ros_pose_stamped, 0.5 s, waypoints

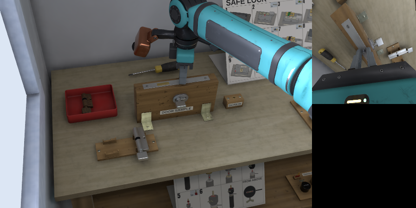R 656 -285 146, 0 0 -100, -46 89 0, 16. Base. Camera 307 473 800, 37 -64 -68, -86 -52 2
pose: {position: {x: 0.6555, y: -0.2846, z: 0.1455}, orientation: {x: 0.238, y: -0.971, z: -0.001, w: 0.001}}
gripper: {position: 0.0160}
base: {forward: 0.0000, left: 0.0000, turn_left: 0.000}

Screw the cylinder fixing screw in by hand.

pose: {position: {x: 0.6551, y: -0.2846, z: 0.1455}, orientation: {x: 0.736, y: -0.677, z: -0.001, w: -0.003}}
base: {forward: 0.0002, left: -0.0001, turn_left: 0.000}
